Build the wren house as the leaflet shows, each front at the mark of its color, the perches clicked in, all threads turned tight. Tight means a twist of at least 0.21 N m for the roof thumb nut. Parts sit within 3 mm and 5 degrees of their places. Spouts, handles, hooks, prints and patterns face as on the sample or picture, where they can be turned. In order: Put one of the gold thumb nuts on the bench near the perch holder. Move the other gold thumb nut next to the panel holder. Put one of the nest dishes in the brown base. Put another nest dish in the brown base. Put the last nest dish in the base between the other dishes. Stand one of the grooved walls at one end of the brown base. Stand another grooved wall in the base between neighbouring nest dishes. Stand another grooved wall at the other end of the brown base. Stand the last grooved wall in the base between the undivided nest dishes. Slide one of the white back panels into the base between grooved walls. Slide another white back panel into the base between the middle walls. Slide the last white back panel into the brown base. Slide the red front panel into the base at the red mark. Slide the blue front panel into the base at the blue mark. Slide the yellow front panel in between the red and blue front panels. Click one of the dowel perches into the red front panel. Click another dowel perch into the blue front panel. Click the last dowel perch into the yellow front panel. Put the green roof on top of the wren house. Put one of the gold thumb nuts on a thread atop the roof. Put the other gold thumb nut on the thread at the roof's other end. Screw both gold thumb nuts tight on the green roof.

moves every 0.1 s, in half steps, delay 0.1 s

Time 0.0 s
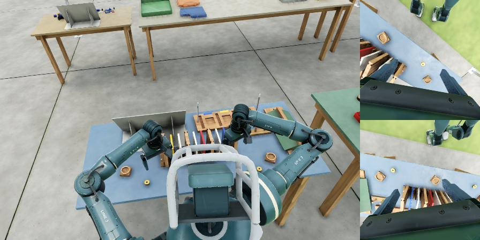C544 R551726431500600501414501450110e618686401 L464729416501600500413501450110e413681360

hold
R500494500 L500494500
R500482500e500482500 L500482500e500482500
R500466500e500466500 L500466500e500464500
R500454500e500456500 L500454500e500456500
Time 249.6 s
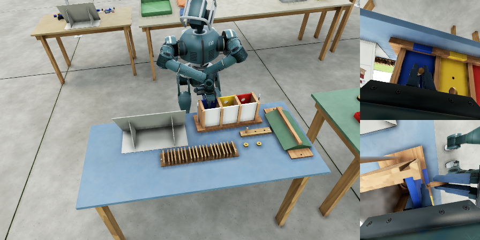C544 R533776561500600500487500599009e466697582 L531783570512565425599499514012e582701595

L502506486
L501502493
hold
hold
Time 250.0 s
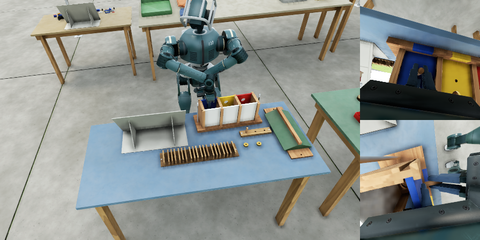C544 R533776561500600500487500599009e466697582 L532784568511565425599499514012e582701594

hold
L501500498
L501500496
L501500493
L501500490
L501500490
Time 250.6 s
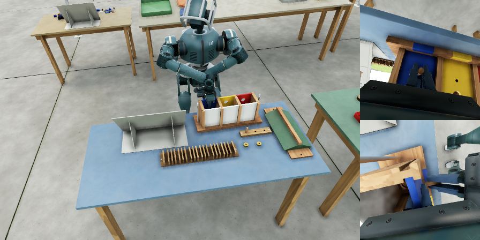C544 R533776560500600500487500599009e466697582 L532784567512565425599499514012e583701595

L501500493
L501500493
L501500496
hold
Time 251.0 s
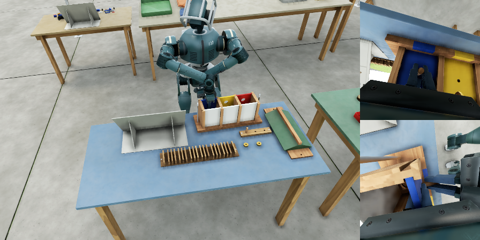C544 R533776560500600499487501599009e466697582 L532784566511565425599499514012e583701595

R500500500 L500500500
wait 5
R500500503 L500500497
R499500504503500500500 L501500496
R499500507506500500500 L502500491
R499500510507500501500 L502500489
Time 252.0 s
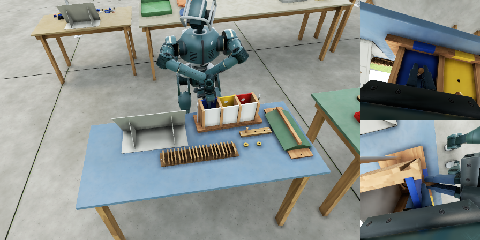C544 R533776560500600500487500599009e466697582 L532784566511565425599499514012e583701595

R499500513509500502500 L503500487
R498500514 L503500484
R498500517510500504500 L503500484
R498500520511500502500 L503500481
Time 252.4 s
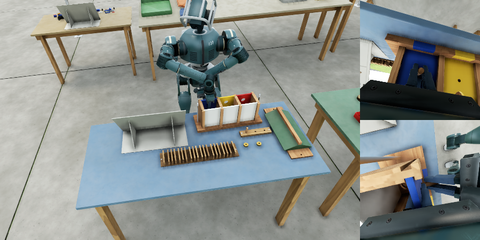C544 R533776560500600501488499599009e466697582 L532784565511565425599499514012e583701595

R497500521513500503500 L504502480
R497500524 L504502477
R497502524514498505500
hold
R497500521511500502500 L504502480
R500500518509500502500 L505502483
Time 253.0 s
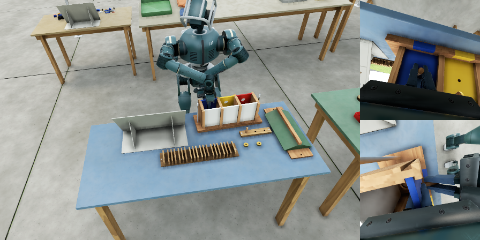C544 R533776560501600501488499599009e465698582 L532784565511565425599499514012e583701595

R500502516 L505502486
R499500513506500502500 L503502487
R499500510503500503500 L502500491
R500500506502500501500 L502500494
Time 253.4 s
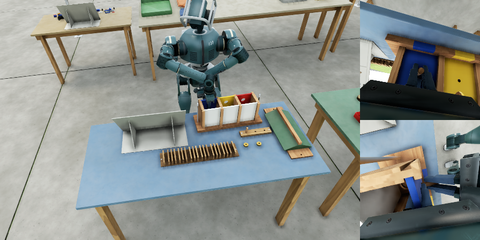C544 R533776560500600501488499599009e466697582 L532784566511565425599499514012e583701595

R500500503500500500500 L501500496
R500500500497500500500 L500500500
R500500497497500500500 L500500503
R501500496496500499500 L500500506
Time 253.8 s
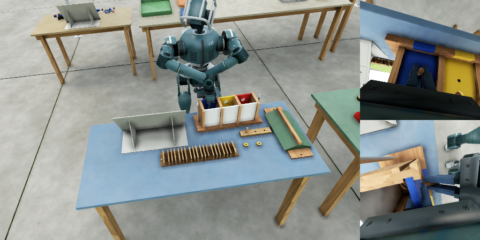C544 R533776560500600499487501599009e466697582 L532784566511565424599499514012e583701595

hold
R500500494
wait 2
R498500496499500502500 L499500504
R498500499500500500515 L500500500500500500514
